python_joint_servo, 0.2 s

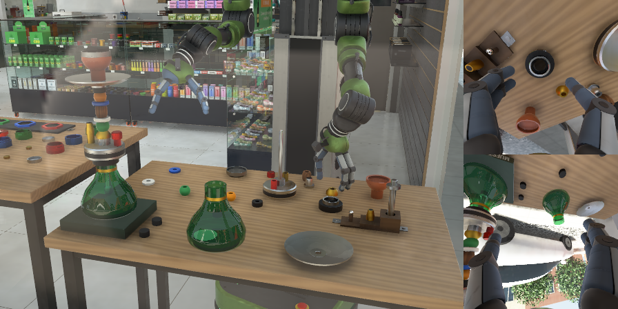R joints -15 -22 113 -32 -44 -87, 462 -124 991, 50 42 -76, -64 76 0, 126, tips 0 -75 146, 12 74 147, -12 74 147. L joints 26 -18 83 25 -96 37, 244 249 787, 0 1 -100, -38 -92 0, 81, tips 0 49 146, 12 -49 147, -12 -49 147. Torso joints 816. Base. Camera 1452 727 1277, -79 -54 -31, -56 83 0
right.servo_j([-0.255, -0.390, 1.968, -0.558, -0.768, -1.511])
right.gripper.move(0.126)
right.move_thumb(0.000, -0.075, 0.146)
right.move_index(0.012, 0.074, 0.147)
right.move_middle(-0.012, 0.074, 0.147)
left.servo_j([0.452, -0.314, 1.446, 0.439, -1.682, 0.649])
left.gripper.move(0.081)
left.move_thumb(0.000, 0.049, 0.146)
left.move_index(0.012, -0.049, 0.147)
left.move_middle(-0.012, -0.049, 0.147)
torso.move(0.816)
base.move(0.000, 0.000, 0.000)

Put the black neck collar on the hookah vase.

right.servo_j([-0.254, -0.390, 1.968, -0.557, -0.767, -1.512])
left.servo_j([0.451, -0.315, 1.447, 0.439, -1.682, 0.650])
left.move_thumb(0.000, 0.050, 0.146)
